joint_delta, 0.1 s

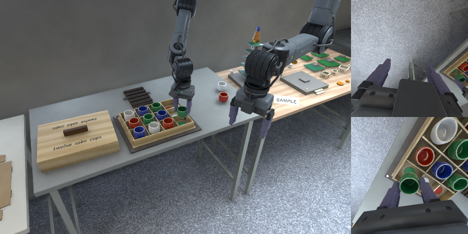R joints -8 17 -31 85 -27 -67 -142, 279 -151 98, -1 0 -100, 35 -94 0, 50. L joints -3 1 -8 101 7 -98 2, 415 207 268, 0 0 -100, 0 -100 0, 94. Torso joints 753. Base. Camera 1028 411 770, -62 -50 -61, -62 78 0

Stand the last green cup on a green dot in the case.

R506501495490505508499491 L500499500500500500500500 B500500500
